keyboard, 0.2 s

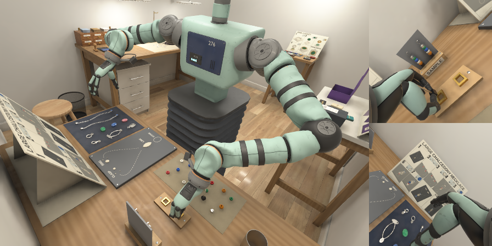R -283 364 702, 0 100 0, -69 0 -72, 81, tips 13 -10 103, 18 89 104, 3 90 105. L 43 550 311, 0 100 0, 63 0 78, 3, tips 15 -27 90, 15 -48 91, 6 -37 56. Base. Camera 582, 6 57 82, 99 -10 0

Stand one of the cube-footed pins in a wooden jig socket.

L> f7 x2
